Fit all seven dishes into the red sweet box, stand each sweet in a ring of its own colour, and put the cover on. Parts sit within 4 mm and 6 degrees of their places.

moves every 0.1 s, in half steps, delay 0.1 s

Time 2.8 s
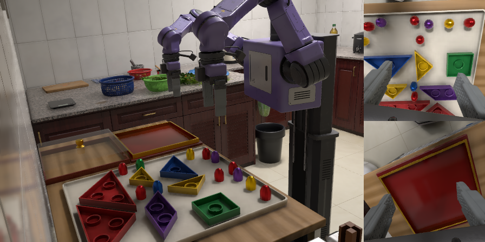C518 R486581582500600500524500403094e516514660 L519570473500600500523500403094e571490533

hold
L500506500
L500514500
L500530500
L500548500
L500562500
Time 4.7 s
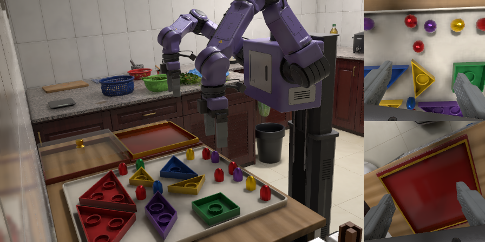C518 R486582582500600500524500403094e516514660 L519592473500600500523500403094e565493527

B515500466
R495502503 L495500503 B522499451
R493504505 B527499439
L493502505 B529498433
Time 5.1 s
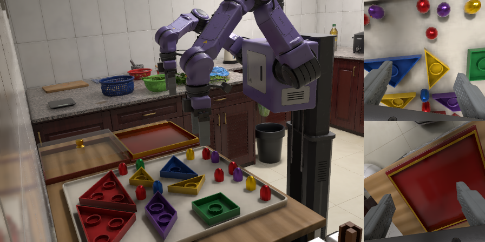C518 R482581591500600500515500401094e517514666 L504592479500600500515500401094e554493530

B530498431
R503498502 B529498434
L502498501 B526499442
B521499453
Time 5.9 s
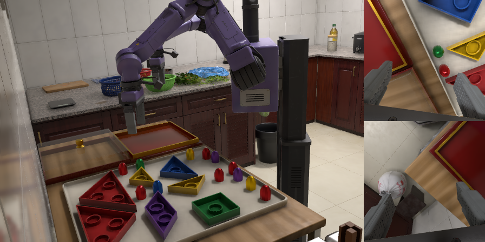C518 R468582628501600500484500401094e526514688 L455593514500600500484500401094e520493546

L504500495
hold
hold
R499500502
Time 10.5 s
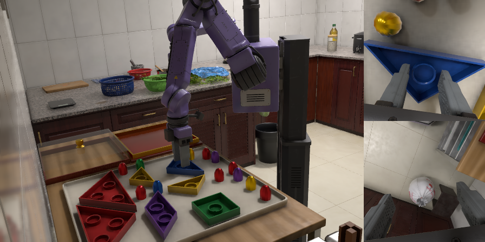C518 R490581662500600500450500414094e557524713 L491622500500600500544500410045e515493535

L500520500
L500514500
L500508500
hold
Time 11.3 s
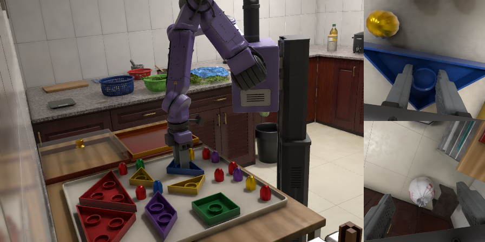C518 R490581662500600500450500414094e557524713 L491625500500600500544500410036e512495531

L500500500
L499498502
L495490506500502500500
L488476516500504500500
L473460537500510500500
L456448562500518500500
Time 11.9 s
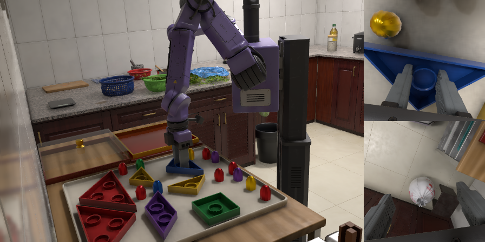C518 R490581662500600500450500414094e557524713 L491624501500600500543500410037e513495533

L438450588500524500500e536500593
L427460608501530498500e530504578
L420476618501532498500e518504545
L416488622503534500500e504502514
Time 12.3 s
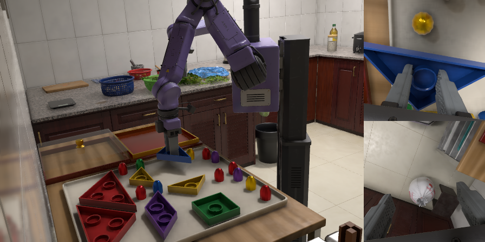C518 R490581662500600500450500414094e557524713 L482617513500600500533499406037e519494546

L415496624502534501500e490506503
L414498625502534501500e478510495
L414498625502534501500e468516495
L412498627502534501500e461522495
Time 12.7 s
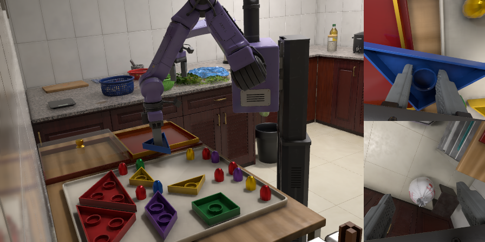C518 R490581662500600500450500414094e557524713 L469615532501600499515499401037e518495549

L412500624502534501500e456530501
L412500624502534501500e452536506
L413500623502534501500e449544510
L415498624502534501500e446548511
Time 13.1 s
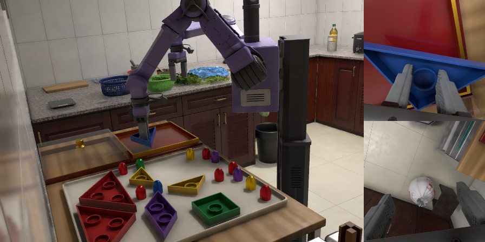C518 R490582662500600500450500414094e557524713 L454615551501600499496499400037e512499549

L417500621502532501500e444556509
L421502613502530501500e448560517
L433508595503526502500
L446514575502522501500
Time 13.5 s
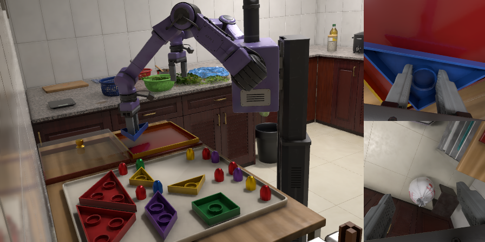C518 R490582662500600500450500414094e557524713 L441615571501600499478500403037e503508551

L465516551502514501500e468544505
L479514529502508501500e475530496
L489510514
hold
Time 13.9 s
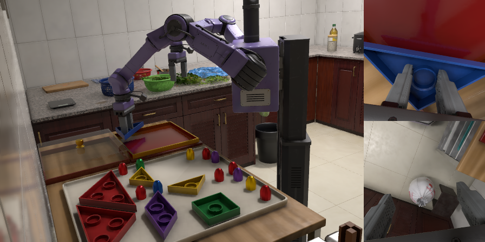C518 R490582662500600500450500414094e557524713 L434618581501600500468500405037e497516553

hold
hold
hold
L501502498
L500508497
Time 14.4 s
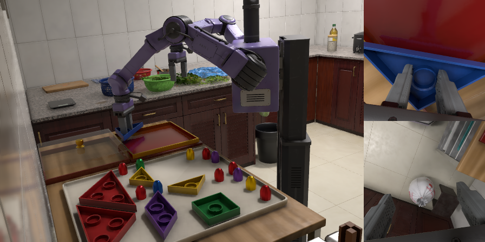C518 R490581662500600500450500414094e557524713 L433618581500600500468500405037e496517553

L500512497
L498512499
L498512499
L497514500499502502500
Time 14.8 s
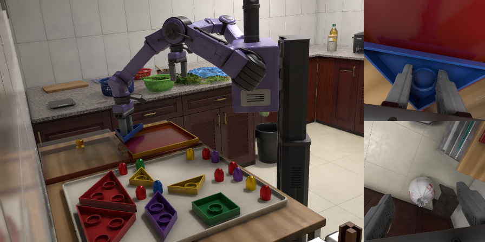C518 R490581662500600500450500414094e557524713 L433620581500600500468501405037e496517553

L497514500
L497514500
L497512500
L497512500
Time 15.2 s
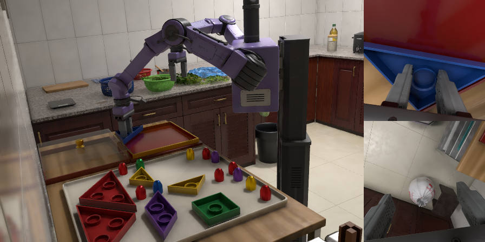C518 R490581662500600500450500414094e557524713 L432622581500600500467500406037e495519553

hold
hold
L500502500
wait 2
L500502500498500499510
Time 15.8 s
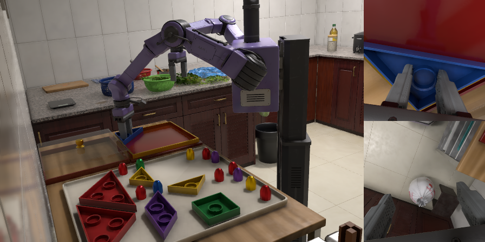C518 R490581662500600500450500414094e557524713 L432624581500600500467500406037e495520553

L500500500500500500508
L500500500
L500498500500500500500
L500494500
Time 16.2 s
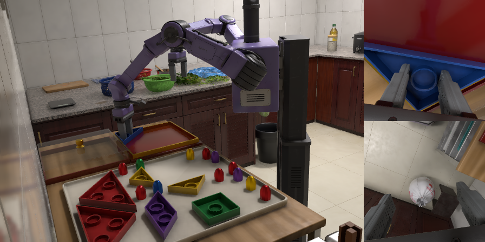C518 R490582662500600500450500414094e557524713 L432624581500600500467500406045e494520554

L500482500
L502466497
L505446491
L511436473500504500500
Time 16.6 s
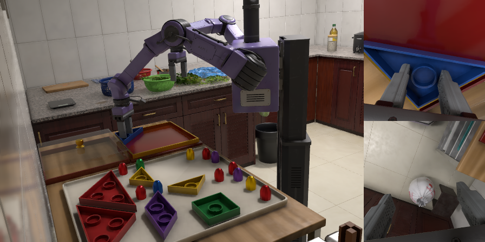C518 R490582662500600500450500414094e557524713 L432622581500600500467500406045e495519553

L518432448500508500500
L527444417500512500500
L537462392500516500500
L545480375500518500471
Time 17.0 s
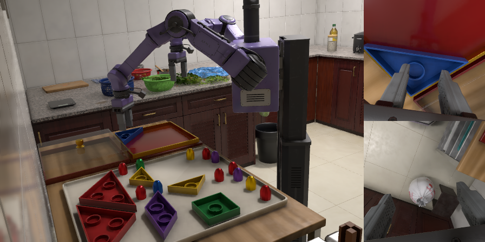C518 R490582662500600500450500414094e557524713 L434612574500600500464500407045e499510548

L549490368501520498500
L549496363500522497500
L551500362500522497500
L549500363498522499500
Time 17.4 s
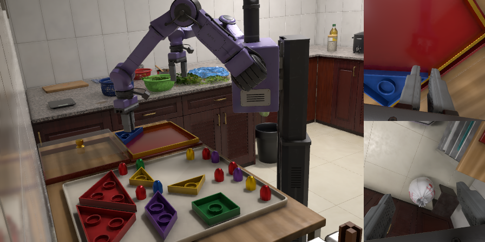C518 R490581662500600500450500414094e557524713 L442609554500600500454500411016e505501535

L549500363498522499500
L549500363498520499500
L551500362500520500500
L551500362500520500500
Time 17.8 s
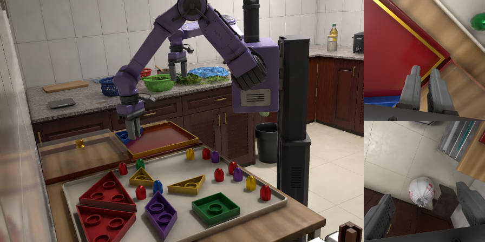C518 R490581662500600500450500414094e557524713 L450609532500600500444500417016e510497521

L551500362500522500500
L549500363498522499500
L549500363498522499500
L548500362498522499500
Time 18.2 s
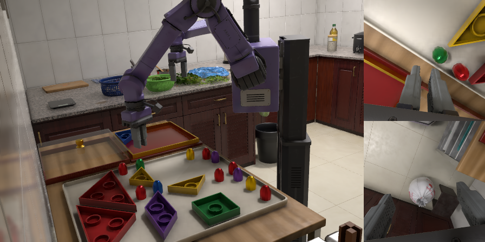C518 R490581662500600500450500414094e557524713 L458609510500600501435500424016e518495506

L549502360498520499500e549506434
L549502360498520499500e540502455
L549500360497520500500e529500477
L548498359497520500500e520498488
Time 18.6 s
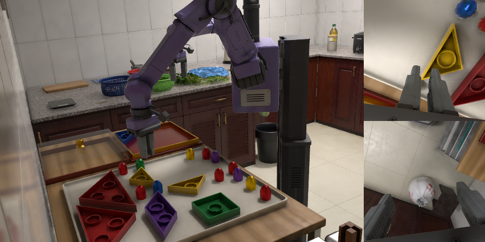C518 R490581662500600500450500414094e557524713 L466609489500600501426501433016e526496495

L548498359497520500500e510502490
L549498358498522499500e501506488
L549500358498522499500e496510486
L548506362497520500500e486516482
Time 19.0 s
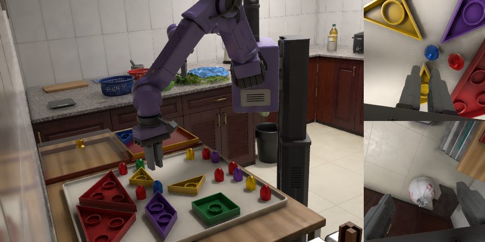C518 R490582662500600500450500414094e557524713 L474609467500600501419501442016e529496493

L546518368497520500500e477524477
L541528384497518500500e469532475
L534538405498514499500e463536476
L525540430497510500500e464534481
